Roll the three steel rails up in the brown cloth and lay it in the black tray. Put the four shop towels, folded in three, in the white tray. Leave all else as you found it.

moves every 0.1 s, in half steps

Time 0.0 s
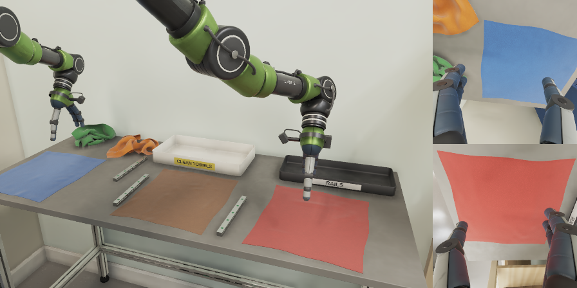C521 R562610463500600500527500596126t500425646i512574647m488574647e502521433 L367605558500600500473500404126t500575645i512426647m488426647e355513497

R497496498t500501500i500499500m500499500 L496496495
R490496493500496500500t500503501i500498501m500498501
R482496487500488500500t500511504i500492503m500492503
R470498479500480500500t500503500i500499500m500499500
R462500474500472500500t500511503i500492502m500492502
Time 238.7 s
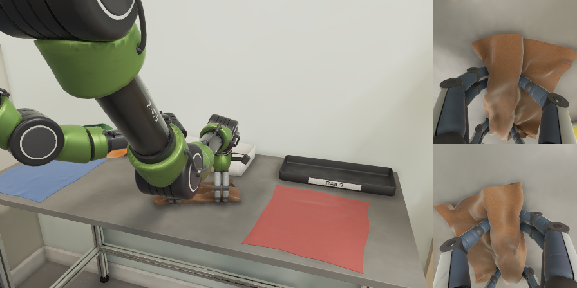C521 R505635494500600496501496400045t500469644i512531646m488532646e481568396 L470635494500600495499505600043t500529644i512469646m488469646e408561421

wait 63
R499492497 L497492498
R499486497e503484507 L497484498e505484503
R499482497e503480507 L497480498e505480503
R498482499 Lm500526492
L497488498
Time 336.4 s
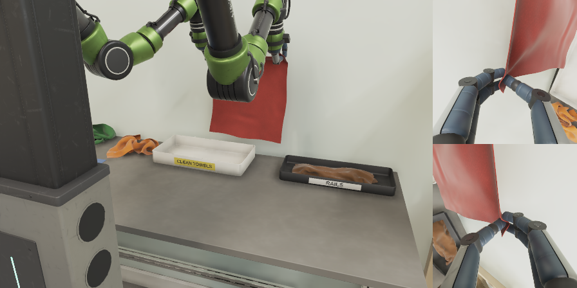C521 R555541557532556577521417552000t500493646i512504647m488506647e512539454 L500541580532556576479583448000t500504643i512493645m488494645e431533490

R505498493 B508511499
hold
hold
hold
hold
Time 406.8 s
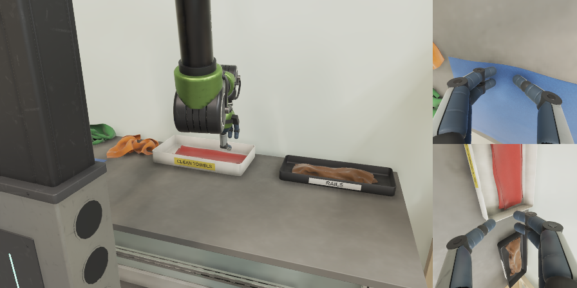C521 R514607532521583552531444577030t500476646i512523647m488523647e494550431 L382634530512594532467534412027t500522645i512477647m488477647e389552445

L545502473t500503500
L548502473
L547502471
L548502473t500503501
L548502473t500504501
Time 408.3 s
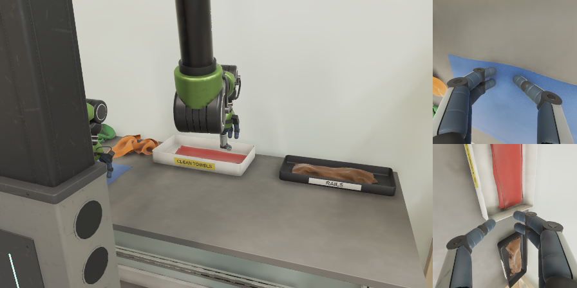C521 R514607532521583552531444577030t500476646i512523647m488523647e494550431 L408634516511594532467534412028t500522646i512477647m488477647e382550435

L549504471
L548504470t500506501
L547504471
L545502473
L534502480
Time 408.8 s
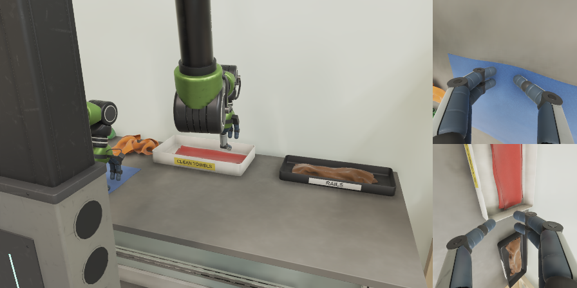C521 R514607532521583552531444577030t500476646i512523647m488523647e494550431 L417634511511594532466534412029t500523645i512477647m488477647e379550435

hold
hold
hold
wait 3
L501502498
L511502495
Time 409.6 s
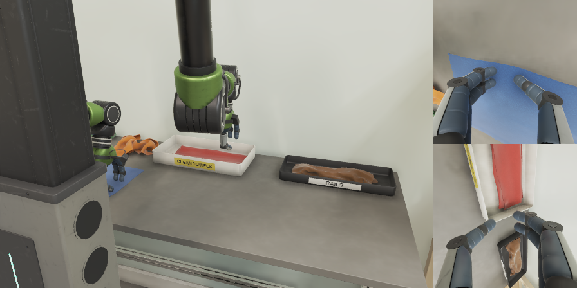C521 R514607532521583552531444577030t500476646i512523647m488523647e494550431 L420634509512594532467534412029t500524645i512477647m488477647e378550435

L526502487
L541502480t500504501
L550502477
L554502474
L555502473
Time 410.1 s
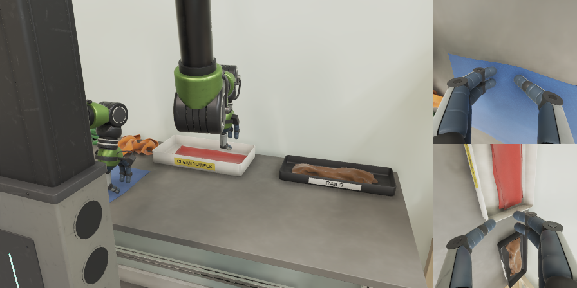C521 R514607532521583552531444577030t500476646i512523647m488523647e494550431 L426634506511594532467534412030t500524646i512477647m488477647e377550438

L555502473
L555502473t500503501
L555502473
L557502471
L557502471
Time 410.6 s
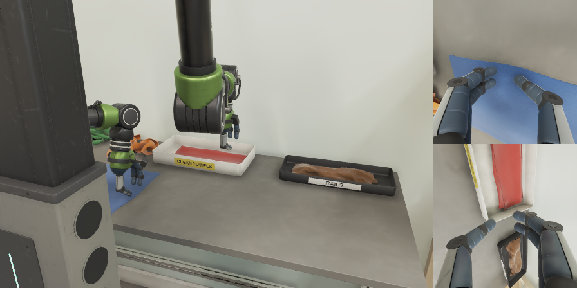C521 R514607532521583552531444577030t500476646i512523647m488523647e494550431 L437633502511594532467534412030t500524646i512477647m488477647e376551442

L555502473
L555502473t500503501
L555502473t500502501
L557502471
L557502471
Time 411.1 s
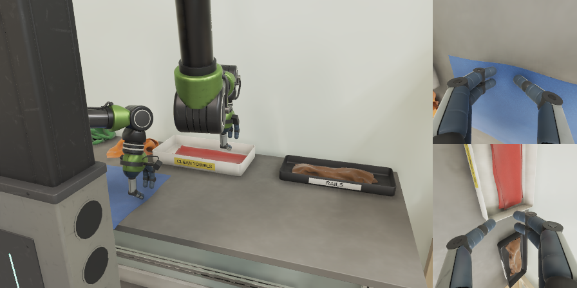C521 R514607532521583552531444577030t500476646i512523647m488523647e494550431 L447634497511594532467534412029t500523646i512477647m488477647e379551447

L558502472
L555502473
L557502474
L555502473
L555502473
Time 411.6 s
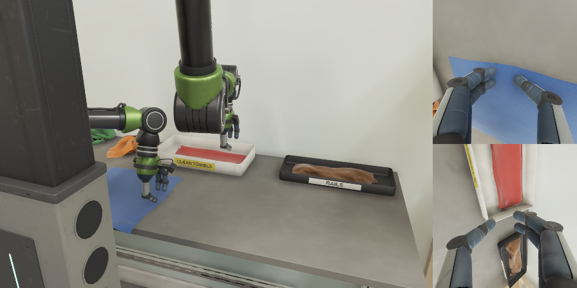C521 R514607532521583552531444577030t500476646i512523647m488523647e494550431 L458634492511594532467534412028t500523646i512477647m488477647e384552451

L555502473
L555502473t500504501
L557502471
L549502475
hold
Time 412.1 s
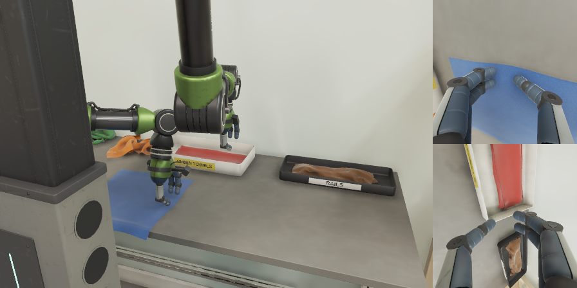C521 R514607532521583552531444577030t500476646i512523647m488523647e494550431 L468634487512594532467534412029t500523646i512477647m488477647e390552454

hold
Lt500504501
hold
hold
R491500484i500501500m500501500 L499486497t500505501
R484502467503500499500t500499500i500502500 L497472498t500507501i500498500m500498500
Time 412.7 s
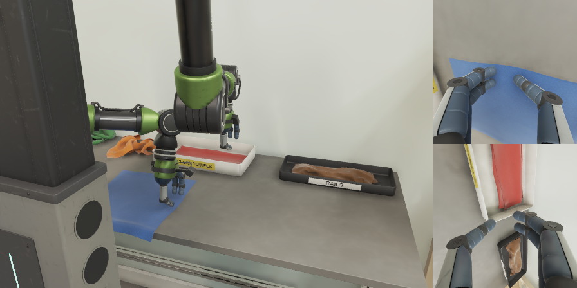C521 R514607532521583552531444577030t500476646i512523647m488523647e494550431 L470633486512594532467534412030t500524646i512477647m488477647e392552455

R477506450504500498500m500501500 L493458500504500498500
R472506439507500497500t500496500i500504500m500504500 L489454502508500496500t500502500i500496500m500496500
R467510428508500496500t500495500i500505500m500505500 L476454510517500493500t500502499i500495500m500495500
R463514421511500495500t500497500i500503500m500503500 L463458518524500490500t500501499
R460520414513500495500t500493500i500507500m500507500 L448462532531502487500t500505499i500493499m500493499
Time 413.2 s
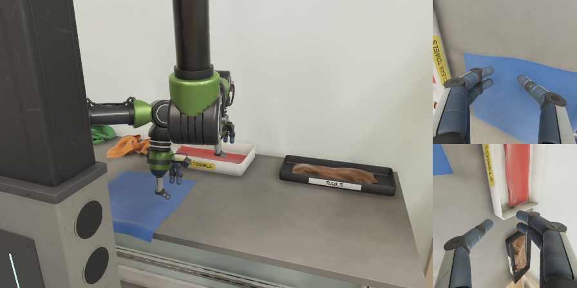C521 R509608521522580555530441575039t500471646i512528647m488528647e492552417 L468625488515591538468541415041t500530646i512472647m488472647e385552453

R458522410516500494500t500497500i500503500m500504500 L437468542534502487500t500502500i500496500m500496500
R457526407516500494500t500490500i500510500m500510500 L431478547536502486500t500508500i500491500m500491500
R459528405517500493500t500497500i500503500m500503500 L425488548535500488500t500504500i500496500m500496500
R459530408516498494500t500490500i500510500m500510500 L424494550534500487500t500510500i500490500m500490500
R462532411516498494500t500497500i500504500m500503500 L423498548531500487500t500503500i500497500m500497500
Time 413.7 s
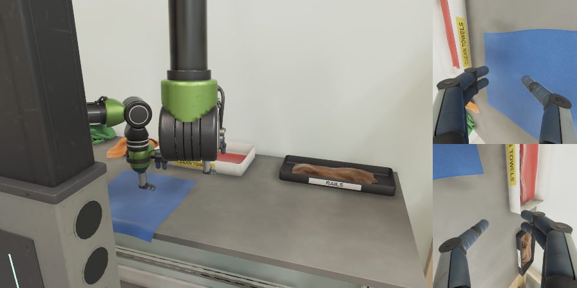C521 R501613504525573563527432568056t500463646i512536647m488536647e491550395 L455621497522579556471561426058t500538646i512463647m488463647e369550446

R465532417516500494500t500489500i500511500m500511500 L424500547530500489500t500510500i500490500m500490500
R467532421515500493500t500497500i500504500m500504500 L425500545526500491500t500504500i500496500m500496500
R470530431513500495500t500491500i500509500m500510500 L430500541525500493500t500509500i500490500m500490500
R475528438512500496500 L437500539522500493500
R482520459 L456500525t500505500
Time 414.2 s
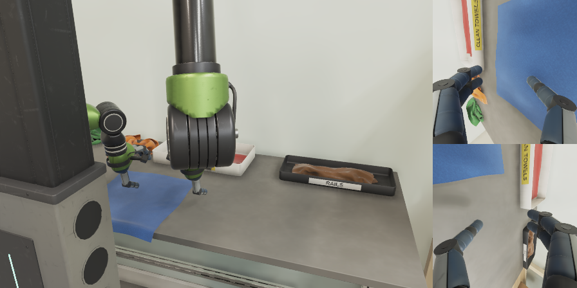C521 R495619489528566570524425561079t500451646i512547647m488548647e496546379 L441621506527567569476574437080t500549646i512452647m488452647e359546436

R490512476 L474500516
hold
Ri500501500 L496500502
hold
hold
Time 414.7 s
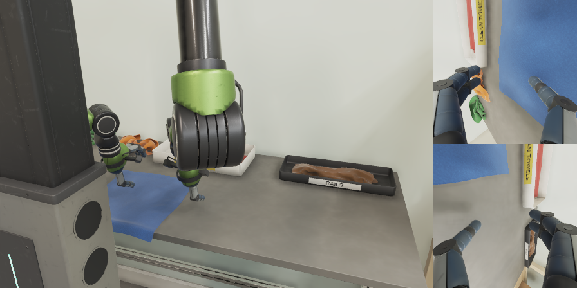C521 R494621486528564571524424560083t500450646i512549647m488550647e498545377 L438621508528564571477576440083t500551646i512450647m488450647e358545434

hold
hold
L500500500
R500500500 L501502503
hold
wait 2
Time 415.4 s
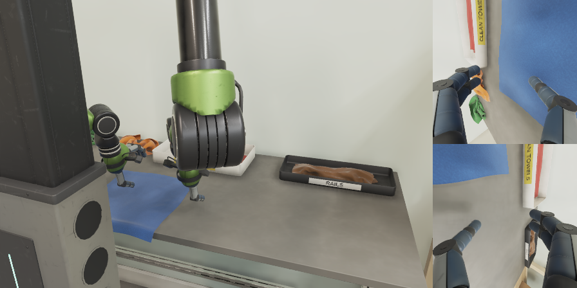C521 R494621486528564571524424560083t500450646i512550647m488550647e498545377 L438621508528564571477576440083t500551646i512450647m488450647e358545434

hold
B497501500
B488505501
B475510502
L495496494501500498500 B462514503
B452518503
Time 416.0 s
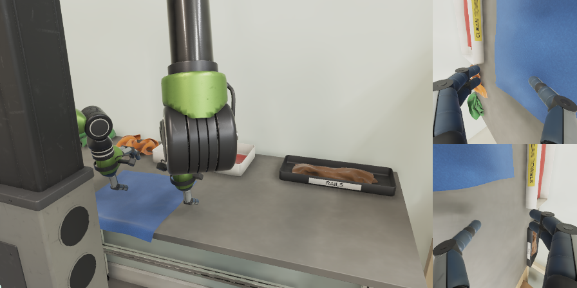C521 R488621481528565571524424560083t500450646i512550647m488550647e492545370 L432622502527565571477576440083t500551646i512450647m488450647e351545426

B444521503
R495498497 B440523504
B441523504
B445521504
L504502505 B451518503
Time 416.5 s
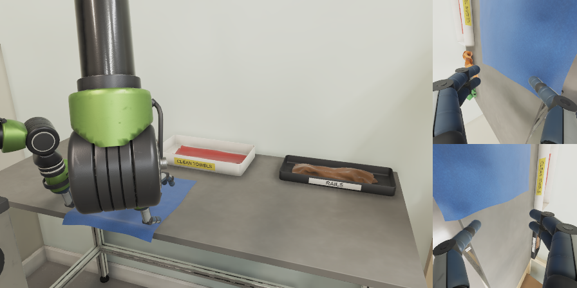C521 R464621456527564572523423560083t500450646i512550647m488550647e471545347 L408621477527564572478577440083t500551646i512450647m488450647e330545401

B460515503
B472511502
B485506501
hold
hold
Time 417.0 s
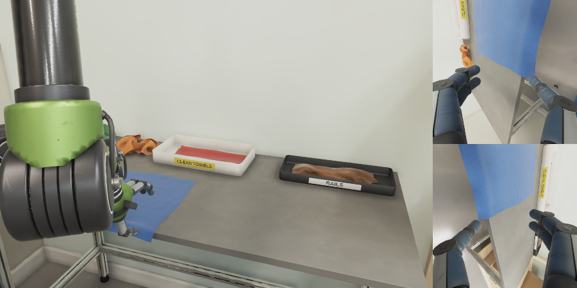C521 R454620446527564572523423560083t500450646i512550647m488550647e462545338 L398621467527564572479577440083t500551646i512450647m488450647e321545391

hold
hold
hold
hold
hold
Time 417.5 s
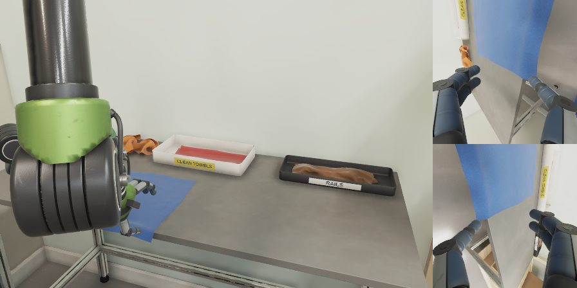C521 R455621447527564572523424560083t500450646i512550647m488550647e462545338 L399621467526564572478577440083t500551646i512450647m488450647e321545391

hold
hold
R502502501 L502502501
R499512497503500499500t500501500i500499500m500499500 L499512497503500499500t500498500i500501500m500501500
R498524492504500498500t500506500i500495500m500496500 L496524492504500498500t500493500i500505500m500505500
